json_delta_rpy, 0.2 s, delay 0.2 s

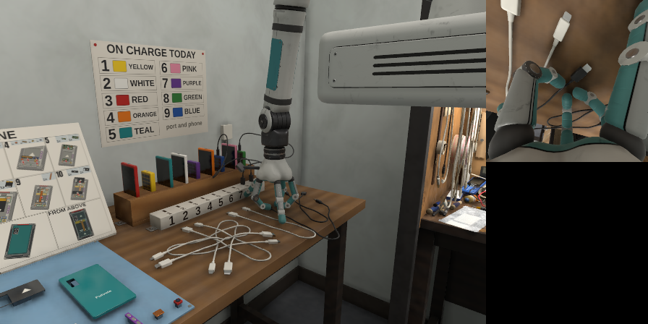R 489 -149 10, -1 0 -100, -43 -90 0, 20, tips 0 -18 132, 113 -36 129, 10 14 133, -11 15 132, -113 -37 129. Base. Camera -31 560 354, 65 -72 -23, -74 -67 -1

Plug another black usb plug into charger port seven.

{"arm": {"position": {"x": -0.3, "y": 0.1, "z": -1.8}}}
